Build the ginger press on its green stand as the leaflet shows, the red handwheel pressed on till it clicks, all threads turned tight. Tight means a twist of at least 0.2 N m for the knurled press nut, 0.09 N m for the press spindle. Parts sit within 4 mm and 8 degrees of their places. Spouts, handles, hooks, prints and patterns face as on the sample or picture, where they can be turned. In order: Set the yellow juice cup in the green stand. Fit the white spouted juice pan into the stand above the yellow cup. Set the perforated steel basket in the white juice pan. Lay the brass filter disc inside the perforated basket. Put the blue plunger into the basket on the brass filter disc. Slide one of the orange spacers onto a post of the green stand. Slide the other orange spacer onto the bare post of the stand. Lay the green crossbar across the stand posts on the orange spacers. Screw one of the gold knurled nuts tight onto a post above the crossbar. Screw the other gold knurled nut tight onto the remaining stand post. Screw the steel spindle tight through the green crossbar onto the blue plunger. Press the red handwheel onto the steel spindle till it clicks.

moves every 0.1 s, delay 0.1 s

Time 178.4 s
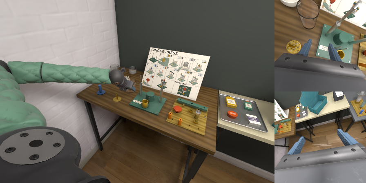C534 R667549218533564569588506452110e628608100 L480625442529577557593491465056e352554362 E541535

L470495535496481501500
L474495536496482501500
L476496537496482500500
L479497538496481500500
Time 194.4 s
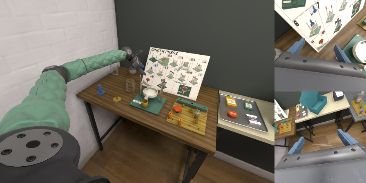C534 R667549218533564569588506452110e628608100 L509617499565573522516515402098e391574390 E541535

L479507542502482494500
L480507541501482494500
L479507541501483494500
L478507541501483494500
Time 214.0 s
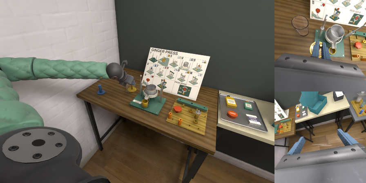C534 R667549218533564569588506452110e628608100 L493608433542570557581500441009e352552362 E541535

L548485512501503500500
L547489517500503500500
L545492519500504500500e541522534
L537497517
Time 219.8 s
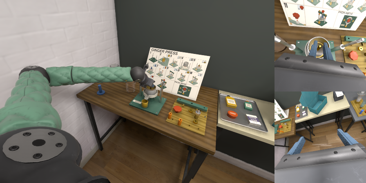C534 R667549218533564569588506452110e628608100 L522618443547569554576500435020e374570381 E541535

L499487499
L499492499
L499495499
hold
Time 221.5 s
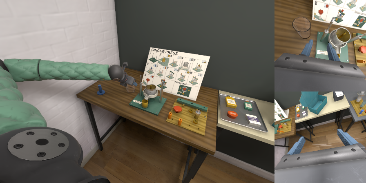C534 R667549218533564569588506452110e628608100 L483615440539569561584500446048e348549358 E541535

L447502503500494500500
L447504505500495500500
L448504508500495500500
L449504511500494500500
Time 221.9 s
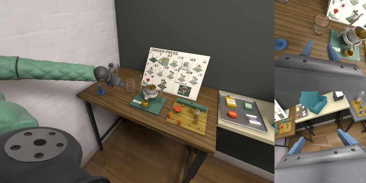C534 R667549218533564569588506452110e629608100 L460617443534569564588500453048e340540345 E541535

L450505515500494500500
L452505519500494501500
L453506522500494501500
L455506523500495500500
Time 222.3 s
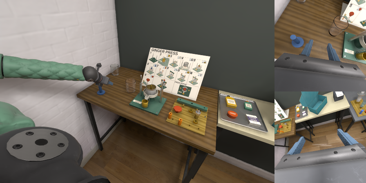C534 R668549218533564569588506452110e629608100 L439620451528569566592500461048e336534338 E541535

L455506524500495500500
L457507523500495500500
L466511520500495500500
L478515516500495500500
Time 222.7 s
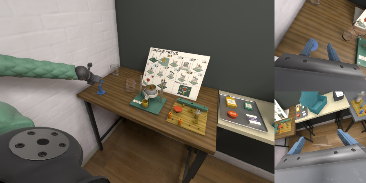C534 R668549218533564569588506452110e629608100 L422624461524569568595500468048e336532336 E541535

L490514511
L497510507501498500500
L500506502
L500502500
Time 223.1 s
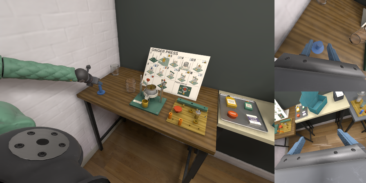C534 R668549218533565569588506452110e629608100 L419630465522569569596499471048e337535339 E541535

L500499499
hold
hold
hold
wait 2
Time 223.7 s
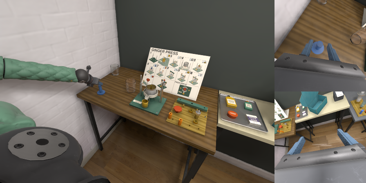C534 R668549218533564569588506452110e629608100 L419630465521569569596500471048e337535339 E541535

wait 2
L501504500
L502510503500500501500
L503514505
L503516505
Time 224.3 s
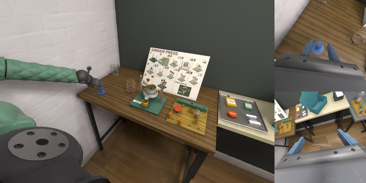C534 R668549218533564569588506452110e629608100 L420633467521569569596500471048e338538342 E541535

L502512504
L501508503
L501504501
L501502500
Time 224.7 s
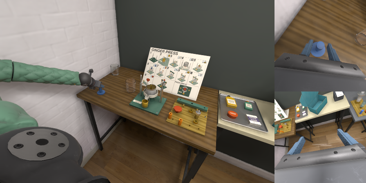C534 R668549218533564569588506452110e629608100 L421639468521569569596500471048e340540345 E541535

hold
hold
hold
L500498499500499500469
hold
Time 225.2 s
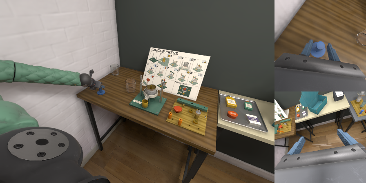C534 R668549218533564569588506452110e629608100 L421640469520569569596500471048e340541345 E541535

L500498498500500500500
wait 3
L500498499500500500493
L500498499500500500504
hold
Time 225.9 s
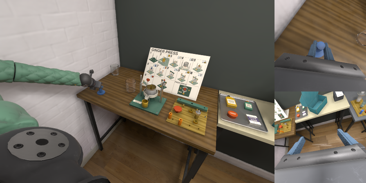C534 R668549218533564569588506452110e629608100 L421640469520570569596500471023e340541345 E541535

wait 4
L500493498
L500488498
L500486499
L501485498500501500500
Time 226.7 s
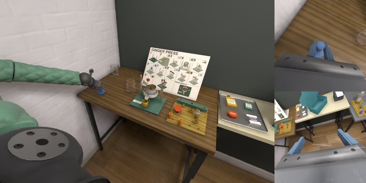C534 R668549218533564569588506452110e629608100 L421637469520570569596500471023e339539344 E541535

L505477494500502500500
L510469488500503500500
L519468478500504500500
L527471467500505500500
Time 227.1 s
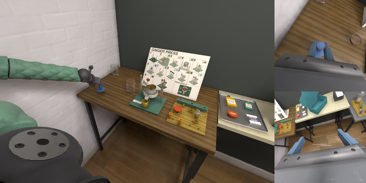C534 R668549218533564569588506452110e629608100 L424628465522570568595500468023e338535340 E541535

L532475462500505500500e494495488
L532477461500505500500e494498489
L533478462500505500500e496498492
L533477462500504499500
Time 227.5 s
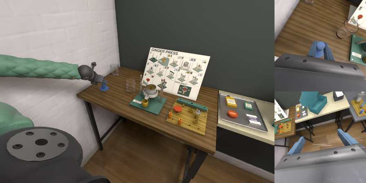C534 R668549218533564569588506452110e629608100 L437618450527570566592501462023e335533335 E541535

L533479464500504499500
L536479467500505500500
L540479471500505500500
L543480475500505500500
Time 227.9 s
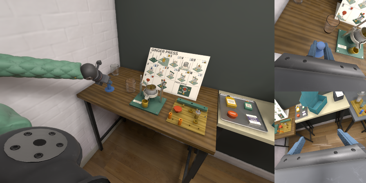C534 R668549218533564569588506452110e629608101 L452609435531570565590501456023e335533335 E541535

L547481481500506500500
L548484487500506500500
L549487495500505499500
L551488501500505499500
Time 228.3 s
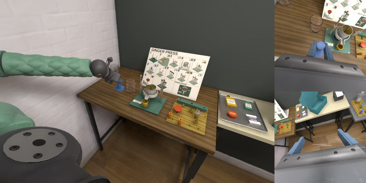C534 R668549219533564569588506452110e629608101 L473602428536570562586501449023e341540347 E541535

L550490508500505500500
L549492513500505500500
L548493517501504500500
L549494518501504500500
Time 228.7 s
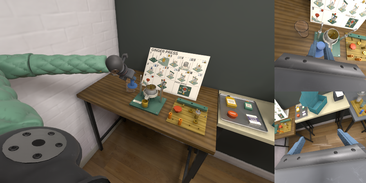C534 R667549218533565569588506452110e628608100 L495598432541570558582500442023e354554365 E541535

L548494518501504500500
L546495517500504499500
L540498515500504499500e536521528
L529503511501503500500
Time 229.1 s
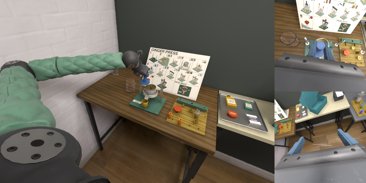C534 R667549218533565569588506452110e628608100 L515597440545570556578500438023e370565379 E541535

L517506505501502500500
L506509501500502500500
L500507500
L499504499
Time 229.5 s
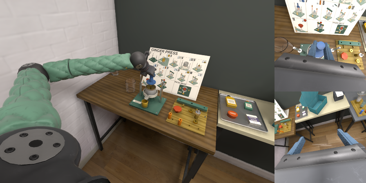C534 R667549218533564569588506452110e627608100 L522600443546570555576501435023e374567381 E541535

L499501499
hold
hold
hold
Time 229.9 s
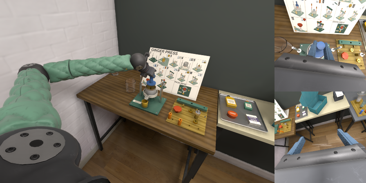C534 R667549218533564569588506452110e628608100 L522601443546570554576501435023e374568381 E541535

hold
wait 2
L498499500
hold
hold
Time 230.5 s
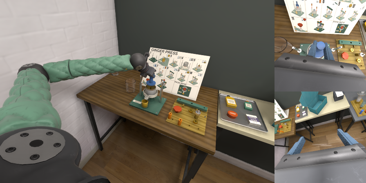C534 R667549218533564569588506452110e628608100 L522602443546570554576501435023e374568381 E541535

hold
L499499499
L499501500501500499500
L499502500
L499503499
L499504499
